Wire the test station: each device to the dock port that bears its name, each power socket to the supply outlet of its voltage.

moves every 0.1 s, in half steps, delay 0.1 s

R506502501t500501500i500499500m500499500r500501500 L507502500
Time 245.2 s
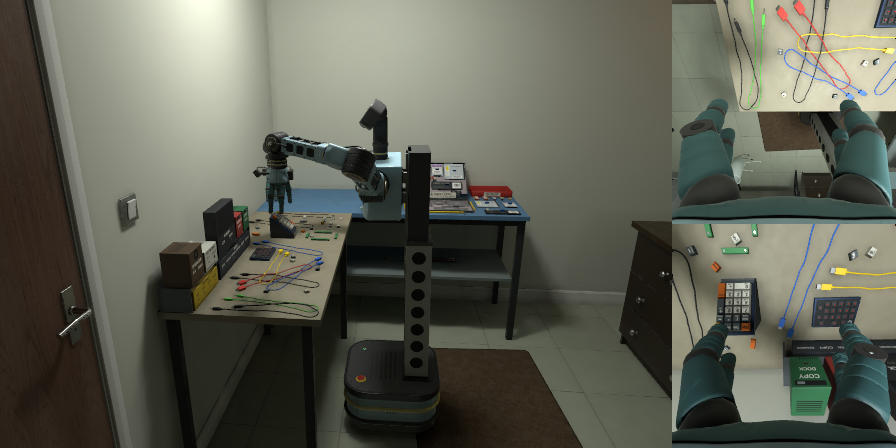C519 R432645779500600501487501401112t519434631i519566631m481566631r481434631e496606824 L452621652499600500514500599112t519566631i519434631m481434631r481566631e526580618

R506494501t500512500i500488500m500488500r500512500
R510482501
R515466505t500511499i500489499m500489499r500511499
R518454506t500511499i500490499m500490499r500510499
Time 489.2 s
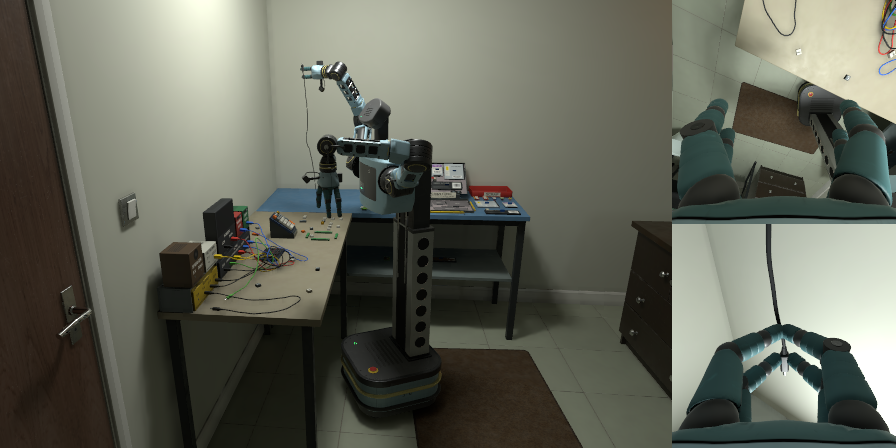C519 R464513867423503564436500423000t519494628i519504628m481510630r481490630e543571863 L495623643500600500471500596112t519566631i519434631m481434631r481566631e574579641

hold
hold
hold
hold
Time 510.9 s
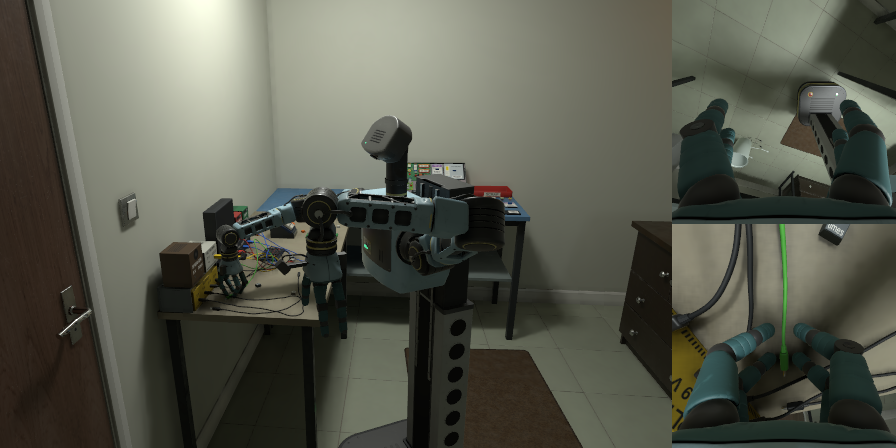C519 R405702645501600501589500455018t519483631i519518631m481517631r481483631e476631676 L494623460500600500467500594112t519566631i519434631m481434631r481566631e574579461

Rt500505500i500495500r500504500
Rt500501500i500498500m500498500
Rt500504499i500493498m500494498r500506498
Rt500509496i500486494m500486494r500514494
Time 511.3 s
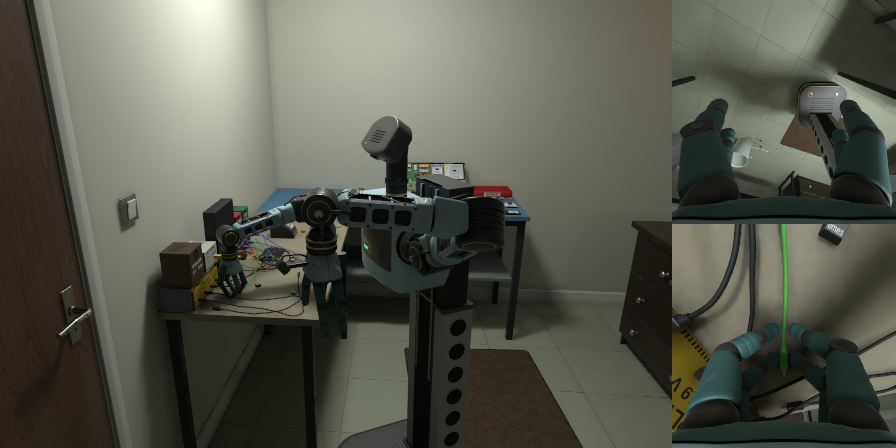C519 R405702645501600501589500455008t519488631i519512631m481514631r481487631e476631676 L494623460500600500467500594112t519566631i519434631m481434631r481566631e574579461

Rt500513494i500480490m500479490r500520490
Rt500511495i500482491m500479490r500520490
Ri500483491
hold
hold
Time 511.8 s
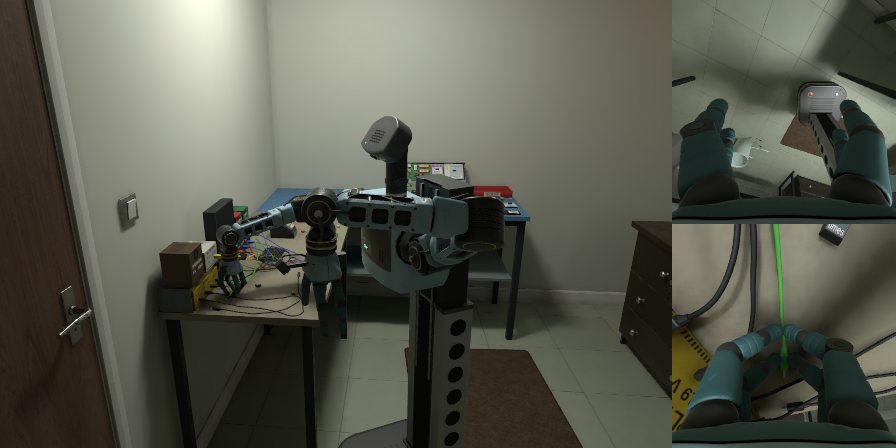C519 R405702645501600501589500455000t519492629i519506629m481510630r481490630e476631676 L494623460500600500467500594112t519566631i519434631m481434631r481566631e574579461

R507484507t500519489i500472481m500469480r500531480
R511464514500502500500t500528480i500462466m500458465r500542465
R513438518500512500500t500529480i500461465m500458464r500542464
R512424512498524501500m500457463
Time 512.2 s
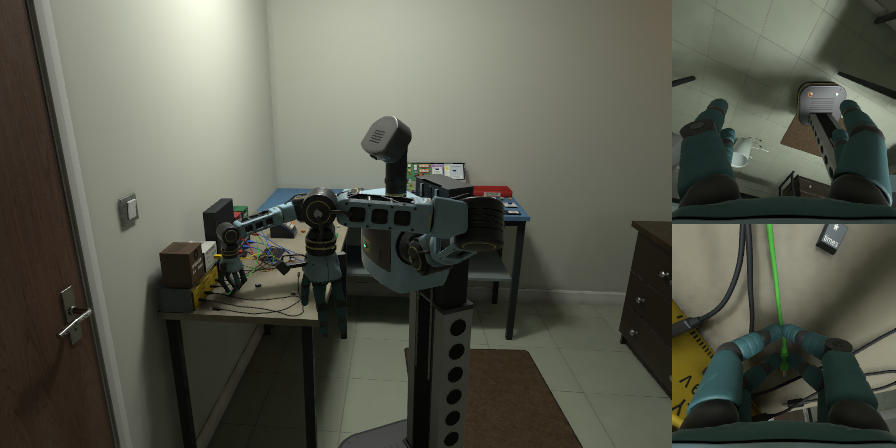C519 R406699647501600502589500455000t519493629i519505629m481510630r481491629e477630677 L494623460500600500467500594112t519566631i519434631m481434631r481566631e574579461

R503424493498550501500t499528480
R492432475497574502500
R478440457498600504500
R470442448496614505500
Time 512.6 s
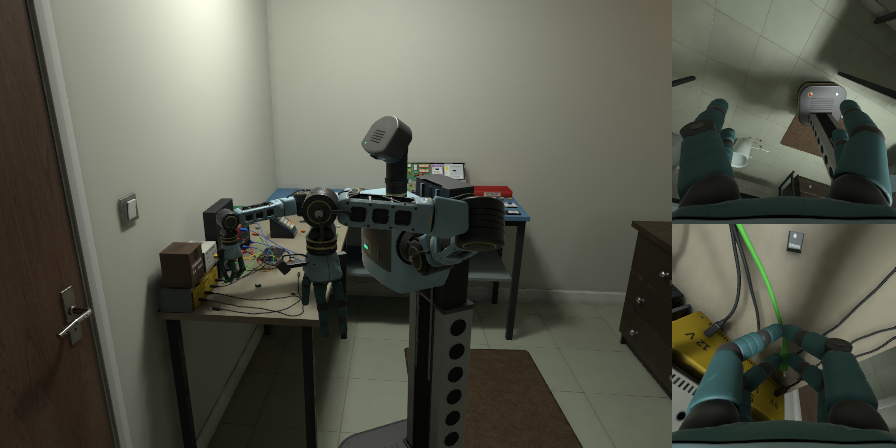C519 R406687646500600500575500434000t519493629i519505629m481510630r481491630e478627679 L494623460500600500467500594112t519566631i519434631m481434631r481566631e574579461

R468444444497618507500e450502446
R471448445497612507500
R475458455499592506500
R482470467499568503500
